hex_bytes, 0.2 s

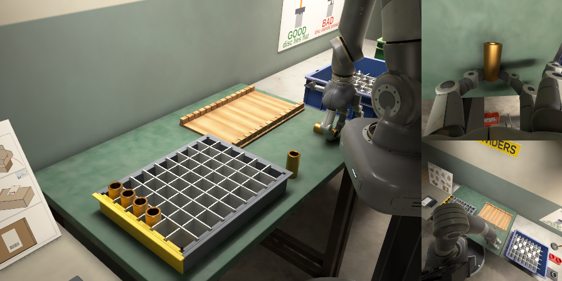R 409 624 1132, 7 99 7, 67 -10 73, 29, tips 0 -29 176, 30 115 165, 0 24 178, -30 118 162. Base. Camera 1501, 1 51 86, 100 -2 0

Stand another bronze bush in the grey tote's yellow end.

800800800800800800E818008008008007CB81B8008008008007BD838800800800
